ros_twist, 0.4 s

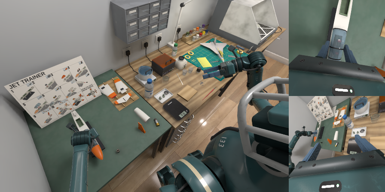R 429 -145 1109, 48 70 -53, 56 -71 -43, 110. L 449 514 878, 42 6 -90, 25 -97 5, 46. Base. Camera 91 378 1582, 55 -28 -78, -42 -91 2

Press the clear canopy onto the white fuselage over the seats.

right_twist: {linear: {x: 0.000, y: 0.000, z: 0.000}, angular: {x: 0.00, y: 0.00, z: 0.00}}
right_gripper: {position: 0.110}
left_twist: {linear: {x: -0.005, y: -0.007, z: -0.003}, angular: {x: 0.00, y: 0.00, z: 0.00}}
left_gripper: {position: 0.032}
cmd_vel: {linear: {x: 0.000, y: 0.000}, angular: {z: 0.000}}
